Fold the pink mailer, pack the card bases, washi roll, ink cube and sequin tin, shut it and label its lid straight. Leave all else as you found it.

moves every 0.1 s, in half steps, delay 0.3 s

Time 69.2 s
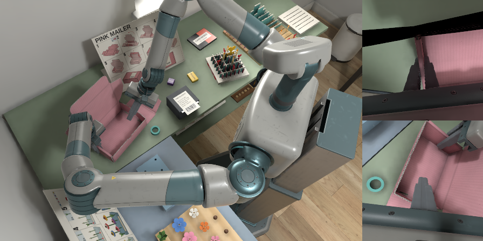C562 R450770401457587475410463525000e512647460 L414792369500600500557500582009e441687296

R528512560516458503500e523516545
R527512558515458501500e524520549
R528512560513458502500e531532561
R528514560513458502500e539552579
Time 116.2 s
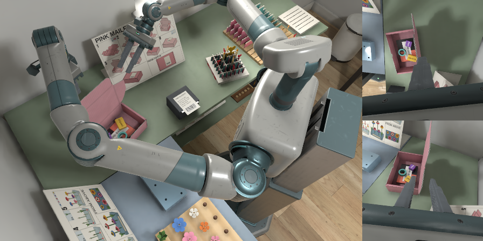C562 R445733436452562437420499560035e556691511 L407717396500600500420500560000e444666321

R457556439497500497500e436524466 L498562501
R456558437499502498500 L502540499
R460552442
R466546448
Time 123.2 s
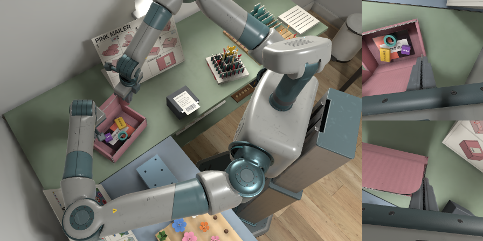C562 R449756412483598512555499583002e511645456 L417756368483598512439499421002e444688276

R524540485527502539500e455562452 L526540484529498538500
R521540488526500537500e451588465 L521540488528500537500
R517536489523502534500e454594466 L517536489524500532500
R512528493518502527500e463584473 L514528493520500525500
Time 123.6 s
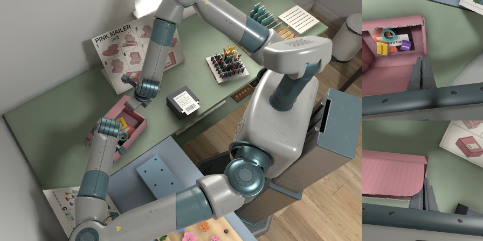C562 R453762408463589527562502579002e507645446 L422761366462588527445502416002e448695263

R509520495514502521500e473566478 L511520496515500518500
L508512497508500510500
R504504501
R503500501501500502500 L504500501
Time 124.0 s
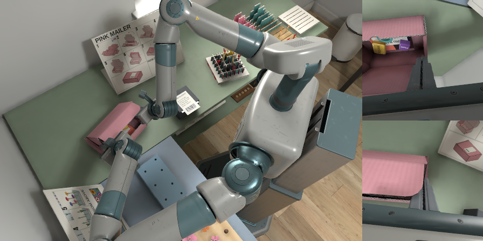C562 R455768406445574540561503579002e499659440 L425768364445573540445504417002e454705254

hold
hold
L504498501500500500511
hold
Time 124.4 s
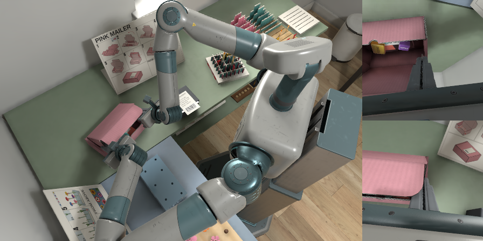C562 R456770406442570542561503579002e497664438 L425770363442569542445504417002e455708252

hold
L503498501
L506494500
L519476489
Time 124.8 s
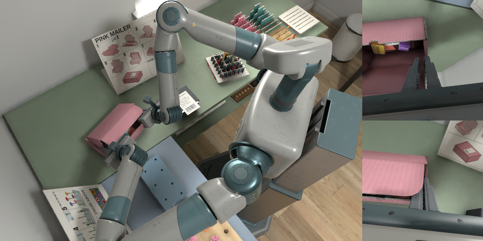C562 R456770406442570542561503579002e497664438 L425770363441569542445504417013e455709252

L530456472
L517438447
L492428431500500500503
L478408440497504499500e540436434
L481392466491512499520e522424462
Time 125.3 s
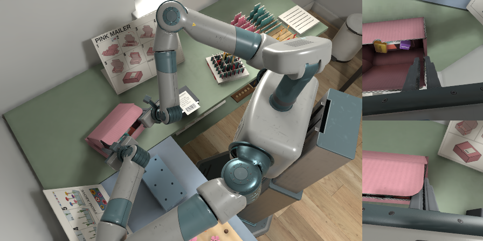C562 R456770406442570542561504579002e497663438 L428765360442569542445504417013e456707250

L501398508470534498500e486420509
L517424541446558498518e459418557
L528448560432578495500
L530462566428588494510
